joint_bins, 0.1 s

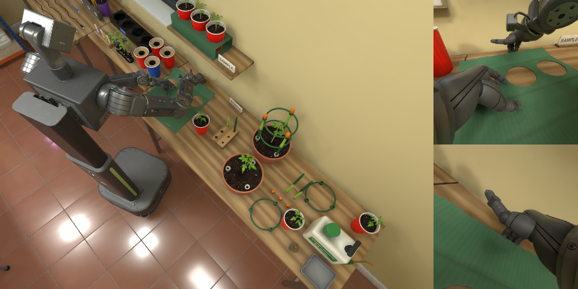R joints 40 30 -62 59 8 -34 75, 643 -246 766, 22 10 -97, 94 -28 18, 0, tips 87 55 52, 17 32 95, 5 34 93, -8 33 90, -23 62 91. L joints 24 3 -50 67 36 -31 32, 492 -126 772, -15 -61 -78, -97 25 -2, 30, tips 20 -14 106, 16 -76 107, 5 -36 57, -8 -34 51, -18 -34 46. Torso joints 785. Base. Camera -323 -782 2091, 41 16 -90, 42 -91 3

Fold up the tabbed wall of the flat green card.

125 133 128 142 120 117 139 0 128 128 128 128 128 127 128 128 128 128 128 128 128 128 128 128 128 128 129 127 127 129 123 128 130 128 128 126 128 128 128 128 128 128 128 128 128 128 127 128 128 128
